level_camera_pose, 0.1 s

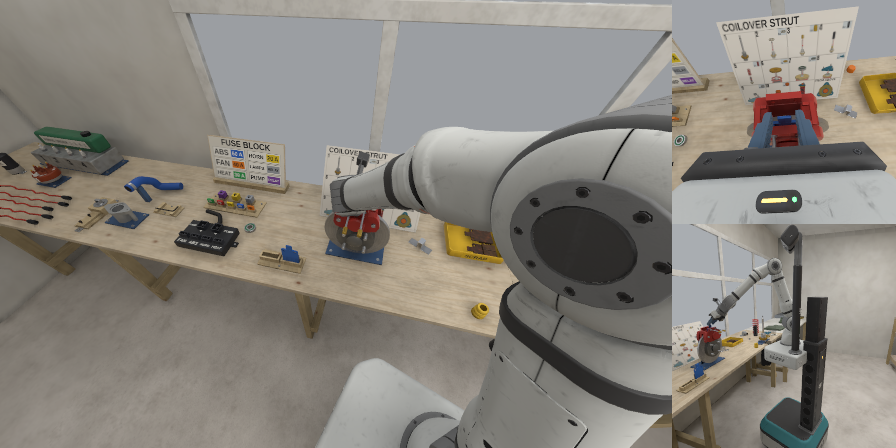R 65 453 514, 17 66 73, 97 0 -23, 33. Base. Head 31 48. Camera 765, 0 74 67, 100 0 0
R516613378517566573597500477033 B500500500 E500500

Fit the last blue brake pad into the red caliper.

R513609376517570570597500477036
